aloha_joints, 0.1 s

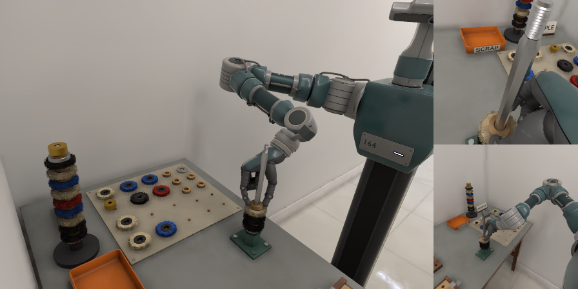R joints 100 53 -107 138 -137 85 -42, 473 -110 130, 27 33 -90, 77 -64 -1, 15, tips 16 25 125, 15 66 125, 7 44 67, -10 41 60, -21 40 54. Torso joints 596. Base. Camera 922 235 535, -60 -68 -43, -77 64 8
[1.739, 0.931, -1.871, 2.404, -2.384, 1.483, -0.725, 0.16, 0.016, 0.025, 0.125, 0.015, 0.066, 0.125, 0.007, 0.044, 0.067, -0.010, 0.041, 0.060, -0.021, 0.040, 0.054, 0.596, 0.000, 0.000, 0.000]

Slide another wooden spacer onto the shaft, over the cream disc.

[1.739, 0.927, -1.870, 2.401, -2.381, 1.485, -0.725, 0.15, 0.015, 0.025, 0.125, 0.015, 0.066, 0.126, 0.007, 0.044, 0.067, -0.010, 0.042, 0.060, -0.021, 0.040, 0.054, 0.596, 0.000, 0.000, 0.000]
